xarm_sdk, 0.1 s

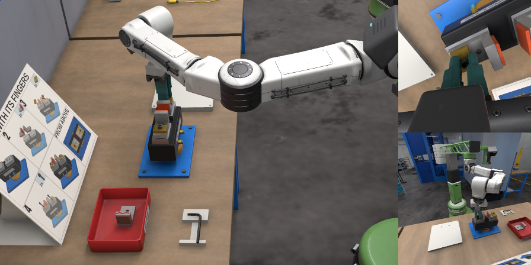R 796 -359 155, 1 0 -100, 66 75 1, 12. Base. Camera 1137 988 1117, -24 -75 -62, -93 36 -8
arm.set_servo_cartesian([795.9, -358.7, 154.5, 179.6, 0.1, 138.4])
arm.set_gripper_position(111)
base.move(0.0, 0.0, 0.0)

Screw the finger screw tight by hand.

arm.set_servo_cartesian([794.7, -360.0, 154.2, 180.1, -0.1, 125.4])
arm.set_gripper_position(247)
base.move(0.0, 0.3, 0.0)
